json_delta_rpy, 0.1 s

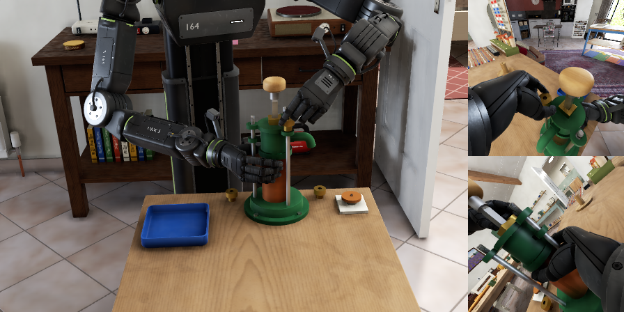R 543 2 122, 30 96 0, 96 -30 0, 56, tips 13 8 105, 17 82 106, 3 72 105, -11 73 102, -23 75 92. L 577 16 222, -41 -47 -79, -75 66 0, 13, tips 13 -25 104, 14 -64 106, 5 -36 62, -8 -34 56, -18 -33 50. Base. Camera 1574 -372 649, -87 24 -43, 29 96 -4

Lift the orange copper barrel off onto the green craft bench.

{"right": {"position": {"x": 0.0, "y": 0.3, "z": 0.0}, "grip": 0.43, "thumb": {"thumb_x": 0.5, "thumb_y": 5.2, "thumb_z": -3.4}, "index": {"index_x": -0.1, "index_y": -3.5, "index_z": 0.1}, "middle": {"middle_x": -0.1, "middle_y": -2.5, "middle_z": -0.6}, "ring": {"ring_x": 0.0, "ring_y": -3.6, "ring_z": -0.5}}, "left": {"position": {"x": 5.6, "y": -3.3, "z": -0.1}, "grip": 0.11}, "base": {"forward": -0.1, "left": -0.1, "turn_left": 0.0}}
